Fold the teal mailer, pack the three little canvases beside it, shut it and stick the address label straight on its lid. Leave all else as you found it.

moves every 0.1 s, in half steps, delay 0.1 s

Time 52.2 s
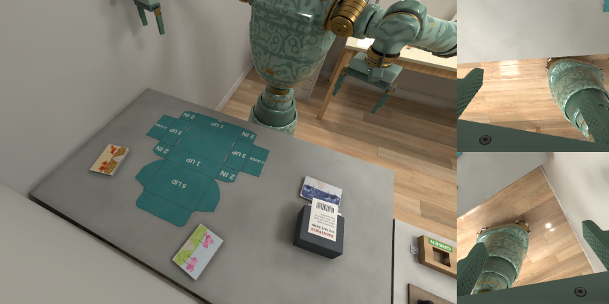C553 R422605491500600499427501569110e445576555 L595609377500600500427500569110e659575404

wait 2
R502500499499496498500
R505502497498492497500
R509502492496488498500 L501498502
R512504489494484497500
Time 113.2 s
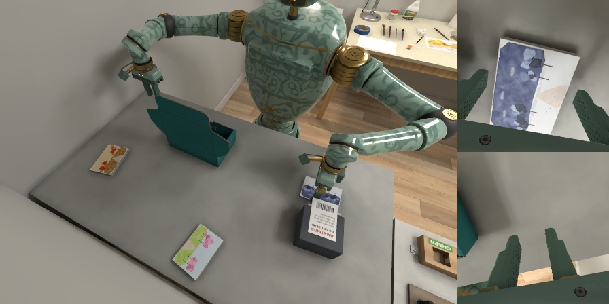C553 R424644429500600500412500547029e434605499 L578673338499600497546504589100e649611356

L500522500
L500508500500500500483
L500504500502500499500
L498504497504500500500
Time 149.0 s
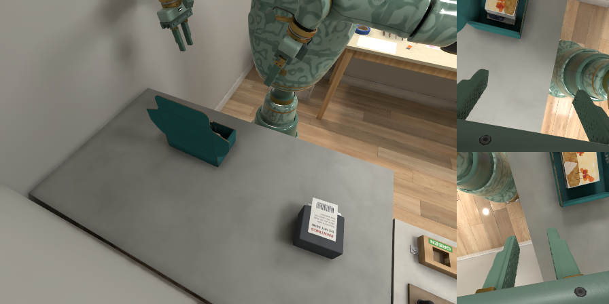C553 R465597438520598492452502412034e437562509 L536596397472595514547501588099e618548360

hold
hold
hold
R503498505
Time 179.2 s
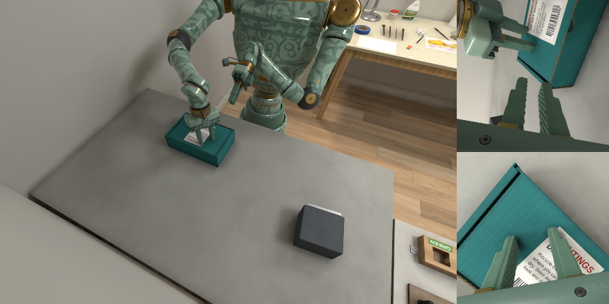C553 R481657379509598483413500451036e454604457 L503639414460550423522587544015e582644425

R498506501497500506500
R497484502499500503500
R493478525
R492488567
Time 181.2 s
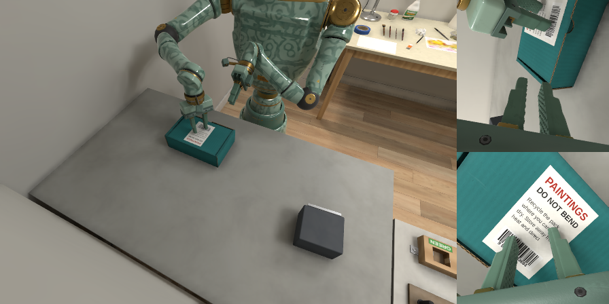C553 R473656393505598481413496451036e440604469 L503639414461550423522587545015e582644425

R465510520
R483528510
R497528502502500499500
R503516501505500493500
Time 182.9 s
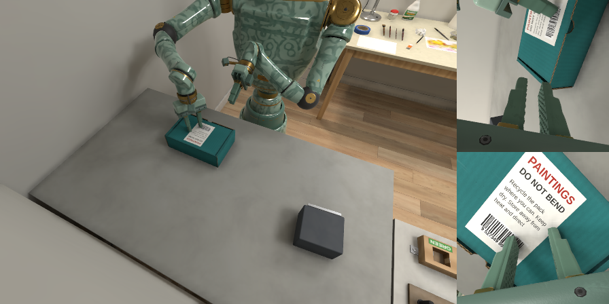C553 R468658397509598483413499451036e437605473 L503639414460550423522587544015e582644425

R483408507 L557482458
R466414517 L555482464
R440440527 L532488479
R421464536502500499514 L509496492
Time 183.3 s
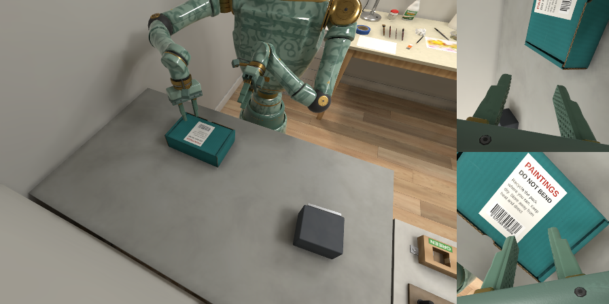C553 R464642398509598483413500451036e434596475 L514636406460550423522586545050e592642419

R413476541
R418482538
R451490523
hold
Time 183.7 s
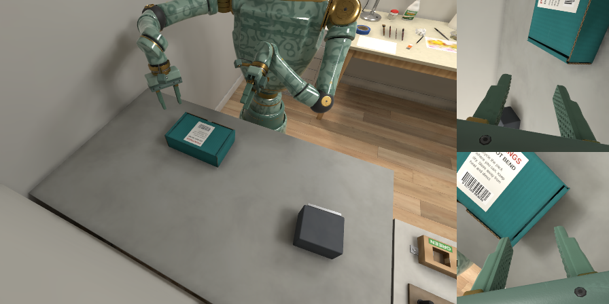C553 R446635407510598484413500451050e427592486 L515635405460550423523586545050e594642418

R500500500
hold
hold
hold
hold
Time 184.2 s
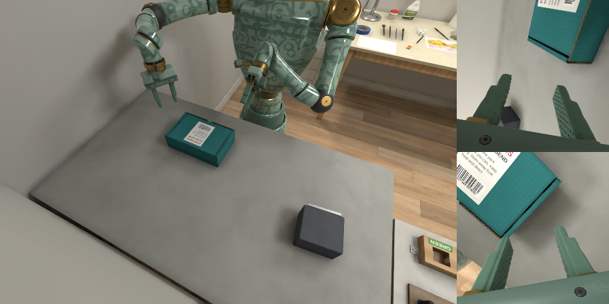C553 R444635407509598484413500451050e426592487 L515635405461550423523586545050e594642418

hold
hold
hold
L504500502
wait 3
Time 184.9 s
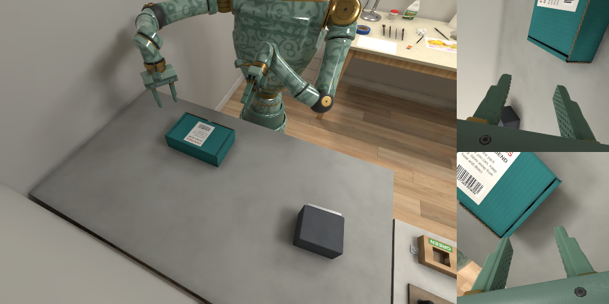C553 R444635407509598484413500451050e426592487 L516635405461550423523586545050e594642419

hold
hold
hold
hold
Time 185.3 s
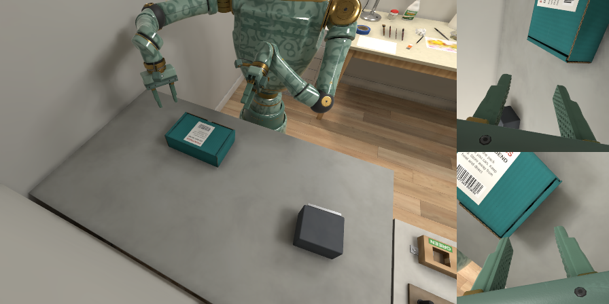C553 R444635407509598484413500451050e426592487 L516635405461550423523586545050e594642419

hold
hold
hold
hold
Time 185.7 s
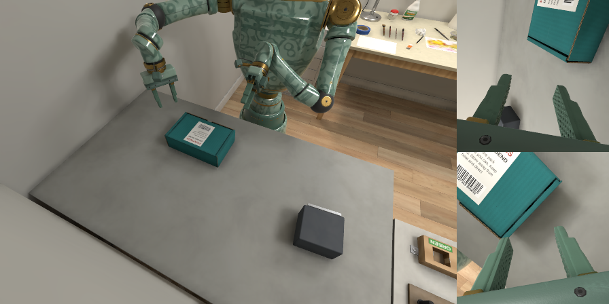C553 R444635407509598484413500451050e426592487 L516636405461550423523586545050e594642419

done
